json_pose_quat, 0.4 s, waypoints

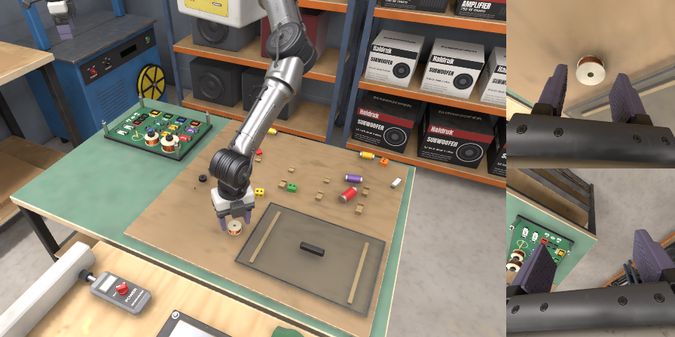R 420 -360 298, 0 1 -100, -57 -82 -1, 94. L 584 519 52, 0 0 -100, -84 55 0, 52. Base. Camera 1029 918 744, -60 -46 -66, -60 80 0
{"right": {"position": [0.420, -0.360, 0.298], "rotation": [0.003, -0.955, 0.296, 0.001], "gripper": 0.094}, "left": {"position": [0.584, 0.519, 0.052], "rotation": [0.003, -0.476, 0.879, 0.000], "gripper": 0.052}, "base": [0.000, 0.000, 0.000]}

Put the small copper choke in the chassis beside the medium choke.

{"right": {"position": [0.420, -0.360, 0.297]}, "left": {"position": [0.584, 0.519, 0.025], "rotation": [0.003, -0.476, 0.880, 0.000]}}
